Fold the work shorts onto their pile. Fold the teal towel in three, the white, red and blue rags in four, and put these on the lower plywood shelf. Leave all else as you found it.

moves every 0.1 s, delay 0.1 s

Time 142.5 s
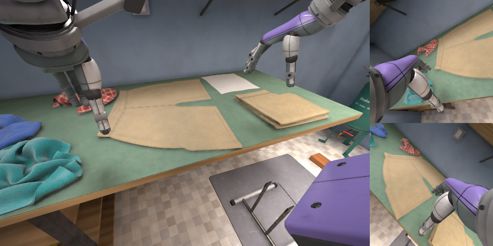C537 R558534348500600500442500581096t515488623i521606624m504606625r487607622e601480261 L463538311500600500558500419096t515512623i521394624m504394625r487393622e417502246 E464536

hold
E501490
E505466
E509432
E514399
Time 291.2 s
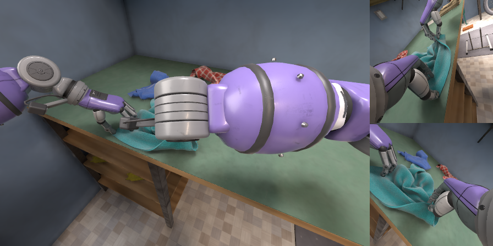C542 R503575322502599514513486598000t513544622i521557625m503558625r487553622e574534288 L454584336511599503403512479040t515481624i521427626m504426625r487426622e386540271 E510542

L504503501t503465489i500519495m501510497
L503502501t504465486i500520494m501512497r500503500
L503501500i500515495m500510498r500504500
L503501501t503480491i499516494m500508498r500506500
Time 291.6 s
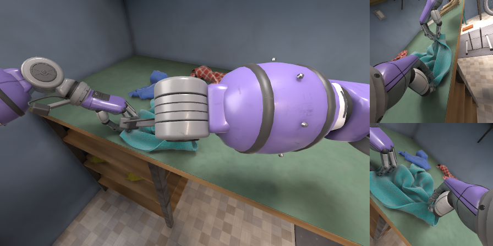C542 R503575322502599514513486598000t513544622i521557625m503558625r487553622e574534288 L455584337512599503403512479003t517456618i521440623m505437622r487433622e386541271 E510542

L503502501t502482491i499517494m500507498r500506500
L503503501t502481490i499518493m500508498r500505500
L503503500t502482491i499518493r500504500
L504503500t502478488i498520492m500509497r500504500
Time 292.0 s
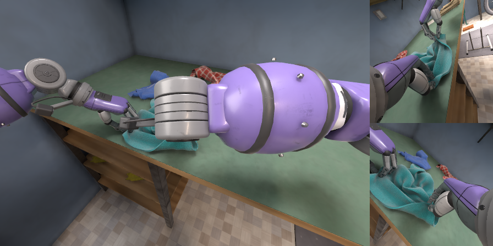C542 R503575322502599514513486598000t513544622i521557625m503558625r487553622e574534288 L456585337512599503403512479001t517456619i522440624m504439623r487439622e387541272 E510542

L504503500t502477488i497521492m500509497
L504503501t502475487i498522491m500510497r500503500
L504503501t503474486
Li504523491r500502500
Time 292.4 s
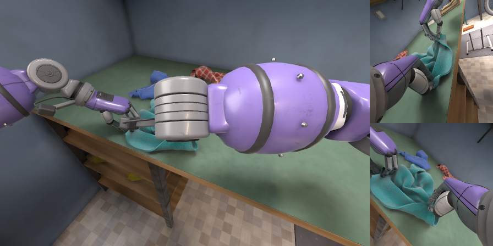C542 R503575322502599514513486598000t513544622i521557625m503558625r487553622e574534288 L458585337512599503403512479000t514456620i516441624m504441623r487443622e387541273 E510542

L502503501t506473485i504523490m501510496
Lt506472485i503524490r500502500
L501503500i501524489m501511496
Lt504471484r500502499
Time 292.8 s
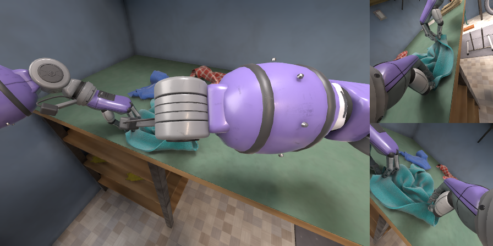C542 R503575322502599514513486598000t513544622i521557625m503558625r487553622e574534288 L459585337512599503403512479000t516456620i521441625m504442624r487445622e387541273 E510542

L500503499i498525488
Lm501512495r500502500
Lt504470483
Lt504470483
Li498526488
Lr501502499
L500502499
L500499500t504469482m501513494
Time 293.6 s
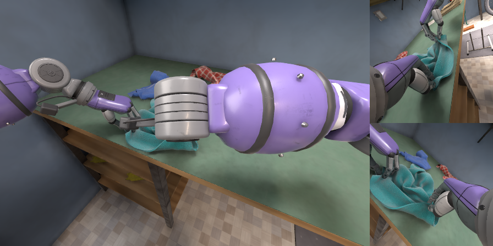C542 R503575322502599514513486598000t513544622i521557625m503558625r487553622e574534288 L459585337512599503403512479000t516456621i521442626m504442625r487448622e387541273 E510542

L500496500i499527487
L500492500
L501489500
L501488501
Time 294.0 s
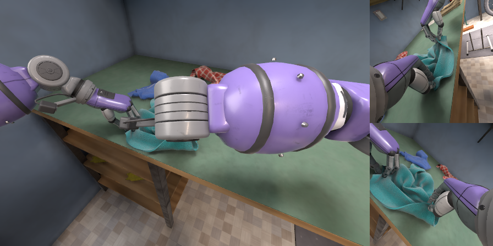C542 R503575322502599514513486598000t513544622i521557625m503558625r487553622e574534288 L459583337512599503403512479000t517456621i520441626m505442625r488448622e387541273 E510542

L501488501
L501488500
L501490500
L501491500
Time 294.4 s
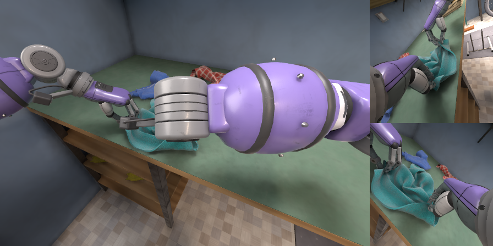C542 R503575322502599514513486598000t513544622i521557625m503558625r487553622e574534288 L459577337512599503403512479000t517456621i520441626m505442625r488448622e388540274 E510542

L501492501
L500496500
hold
hold
